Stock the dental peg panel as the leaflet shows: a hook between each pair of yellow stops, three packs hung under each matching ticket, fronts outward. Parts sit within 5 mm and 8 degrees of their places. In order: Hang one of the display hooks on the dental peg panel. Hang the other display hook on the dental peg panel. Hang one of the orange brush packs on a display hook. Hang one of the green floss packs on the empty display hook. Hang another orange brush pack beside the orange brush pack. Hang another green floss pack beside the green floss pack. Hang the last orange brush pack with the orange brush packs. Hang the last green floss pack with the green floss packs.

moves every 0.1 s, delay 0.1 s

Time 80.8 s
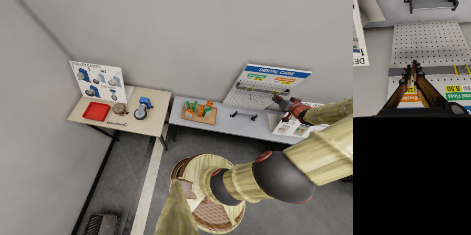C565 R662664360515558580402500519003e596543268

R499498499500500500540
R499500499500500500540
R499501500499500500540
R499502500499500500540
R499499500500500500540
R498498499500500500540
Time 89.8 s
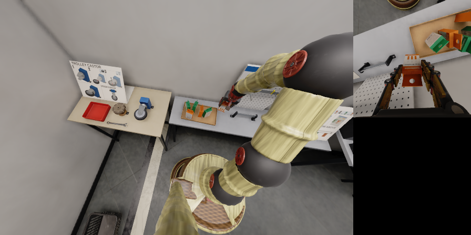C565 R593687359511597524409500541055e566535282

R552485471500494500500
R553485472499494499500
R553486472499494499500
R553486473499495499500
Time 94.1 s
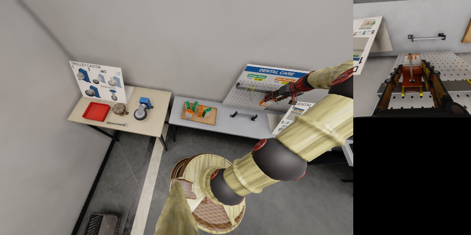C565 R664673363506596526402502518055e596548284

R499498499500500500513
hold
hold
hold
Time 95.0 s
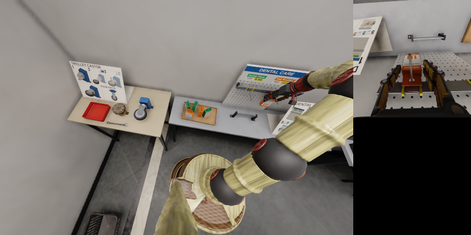C565 R664673363506596526402501518068e597548284

R496498486
R493498473
R489498461500499500500
R483498459501497500500
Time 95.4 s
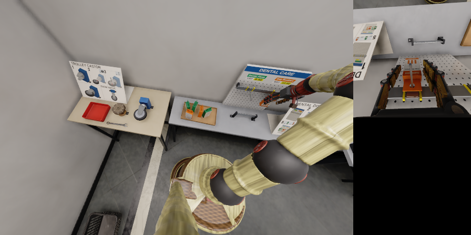C565 R662674354506596526402502518068e594544278

R476500463500495500500
R465503473500492500500
R454504482500488500500
R445504489500485501500
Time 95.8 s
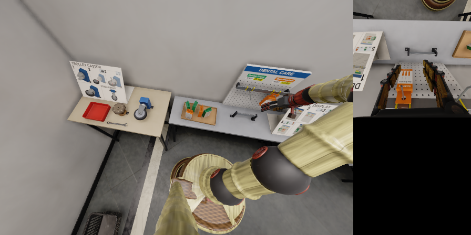C565 R649675343504596528400502508068e587538272

R441504494500484501500
R441504498501484501500
R441504501501483501500
R441504503501483501500
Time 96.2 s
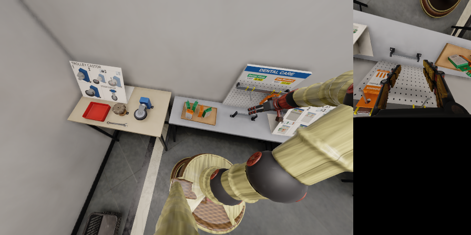C565 R626677342497596529401502485068e579534269

R441504506501483501500
R441504508501483501500
R442504511501482501500
R442504514501482502500
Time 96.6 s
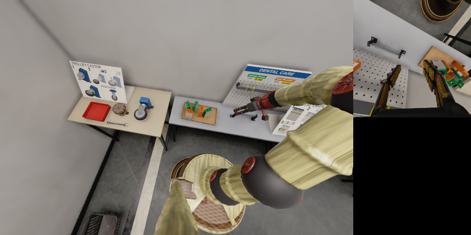C565 R604679345491596528407502462068e571533270

R443504516501483502500
R444504518501483502500
R445503521501483502500
R446503523501483502500
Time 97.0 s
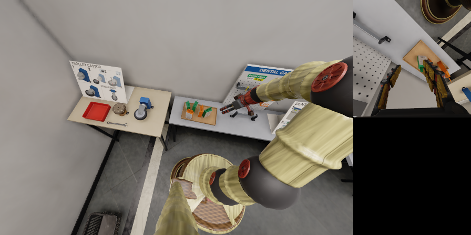C565 R581681352483595525419501442068e565534274

R447503525501483502500
R448504526501483502500
R449504527501484502500
R450504527501484502500
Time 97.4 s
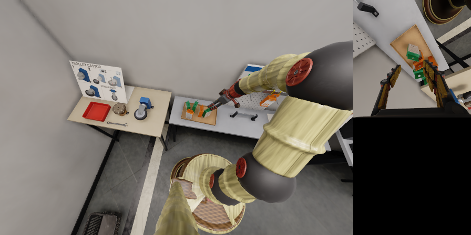C565 R561684362477595521434501425068e560537283

R451505527501484502500
R456507524501486502500
R464509520501489502500
R475511513501492501500
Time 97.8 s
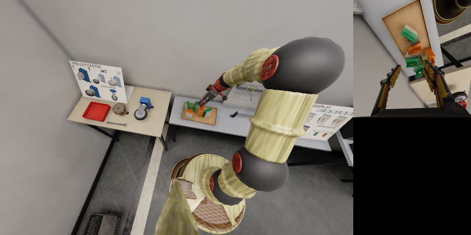C565 R543687372472595516450500413068e554542292

R487513507
R496511503501499501500
hold
hold
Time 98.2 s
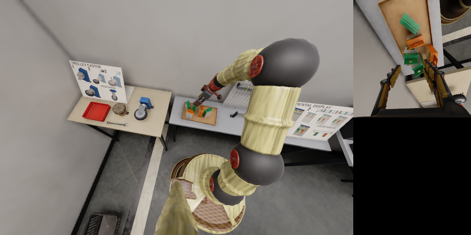C565 R540692374471594515453500412068e553545296

R501498499
hold
hold
hold
hold
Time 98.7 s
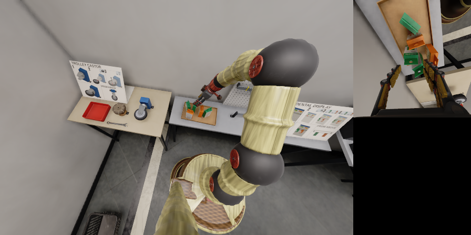C565 R540692374471594516453500412068e553545296

hold
R503498499
hold
hold
hold
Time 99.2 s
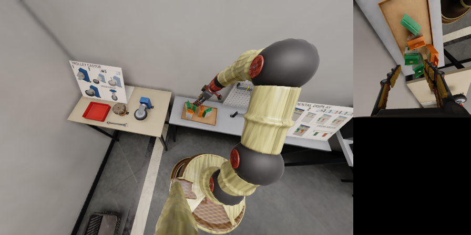C565 R540692374471594516453500412068e554545296

R503505499501499500500
R504513499
R505524500500499500500
R503530501
R502534499
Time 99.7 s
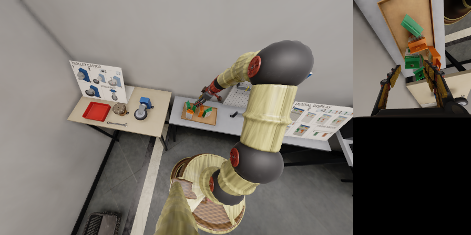C565 R541699375471594515454500411068e555551302

R501530499501500500500
R501523498
R501515498
R501506498
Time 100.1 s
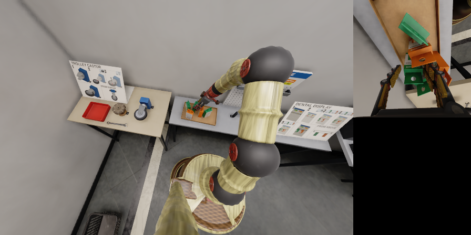C565 R542711374471594515455500411068e556557307

hold
R501498499
hold
hold
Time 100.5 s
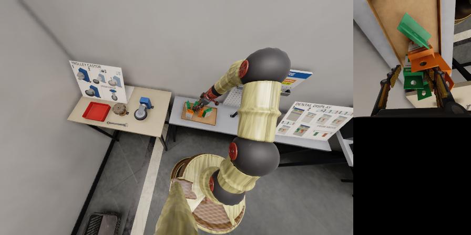C565 R542712374471594516454501411068e556557308

R501499499500500500486
hold
hold
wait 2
R500498499
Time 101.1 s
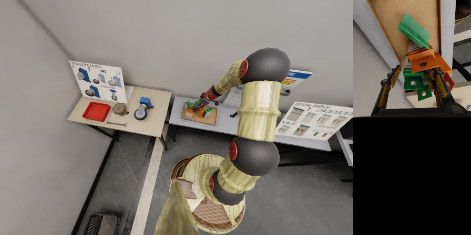C565 R542712374471594516454501411061e556557308

hold
hold
R501493499
R501485498
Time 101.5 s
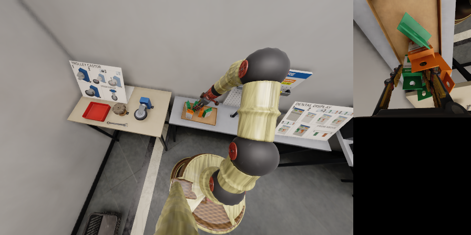C565 R542712374471594516455501411055e556557307

R501471498
R500458498
R501447499
R502443497500501500500
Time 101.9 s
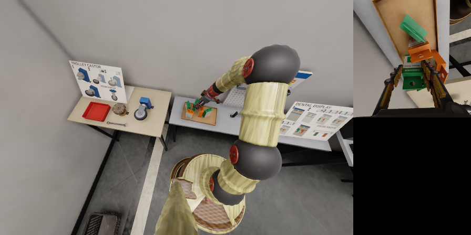C565 R542700374471594516454501411055e555548299

R506443496500502500500
R509447494500504500500
R515454491499507500500
R520462487499510500500
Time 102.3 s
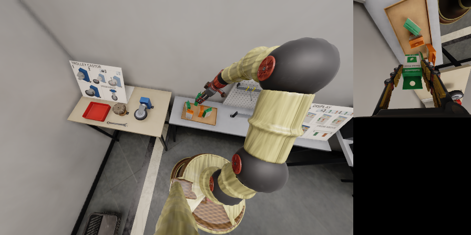C565 R544679373472594518451502413055e554538285

R529470483499514501500
R538477478500518501500
R545484474500521500500
R549490472500524500500
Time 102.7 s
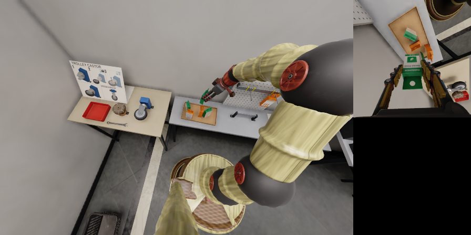C565 R556668366475594523434501425055e556532271

R550496471499525500500
R552501471499525500500
R552504470499525499500
R552506471500526499500
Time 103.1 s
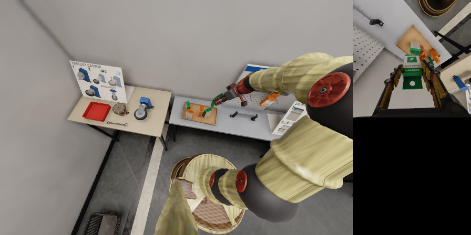C565 R576667356483594530413500451055e559529263

R552506471500526499500
R552506471499525499500
R553506473499525499500e512499498
R552506476499525499500
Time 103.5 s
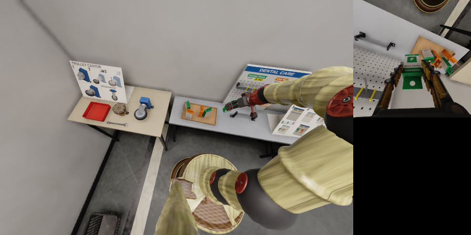C565 R596669345495594534401500484055e562529258

R548506482499523499500
R541505490499519499500
R531503501500514499500
R520501513500508499500
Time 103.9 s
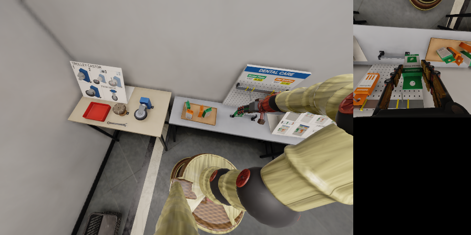C565 R613673339504594534401500513055e567530260

R512500519500504499500
R506499520
R503498514
hold
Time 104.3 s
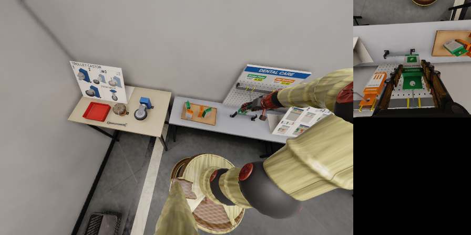C565 R618673346507594533402500519055e570532265

R499498500
hold
hold
R500499500
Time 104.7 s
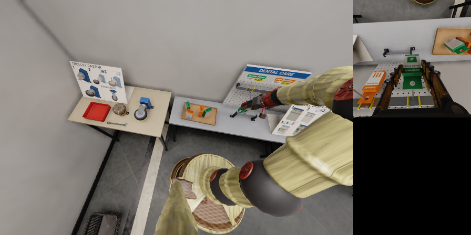C565 R618673347507594534402501519055e570532265

hold
hold
hold
hold
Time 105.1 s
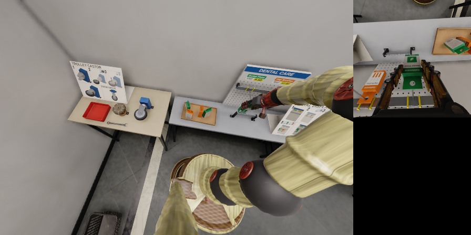C565 R618673347507594534402501518055e570532265

hold
R499499499
R498499499
hold
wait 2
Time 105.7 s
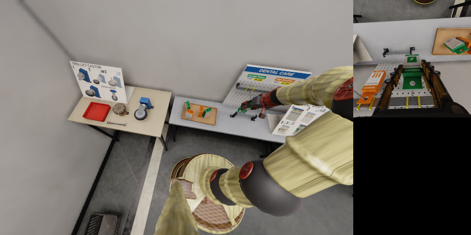C565 R618673347507594534402501518055e570532265

R501498503
R502498508499499500500
R503498513
R504499516
R504500520
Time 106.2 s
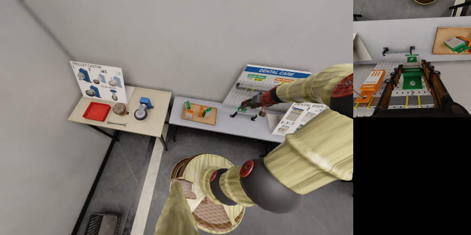C565 R619673351507594532402501518055e571533269

R504500524
R504500527
R505500528
R504500526
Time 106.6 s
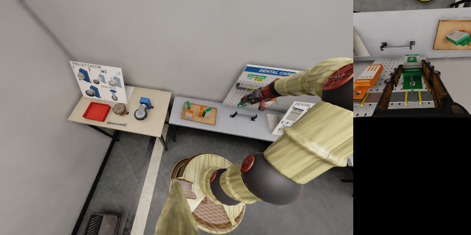C565 R621674361506594532402501518055e574537276

R503500521
R502500515
R502500509
R501499505
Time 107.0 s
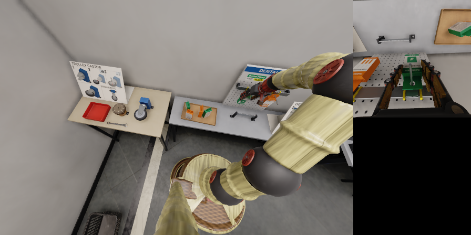C565 R623675369506594532402501518055e576539280

hold
hold
hold
R499498499500500500513
hold
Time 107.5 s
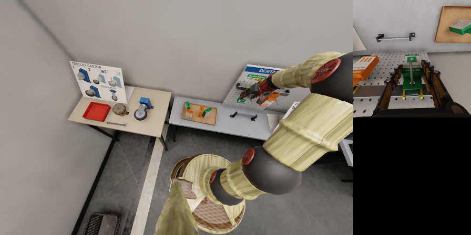C565 R623675370506594533402501518055e576539281

hold
hold
hold
hold
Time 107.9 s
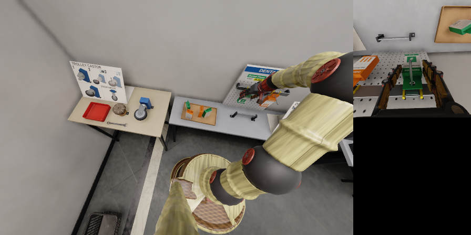C565 R623675370506594533402501518068e576539281

R498498494
R497498485
R494499472
R490499460500498500500
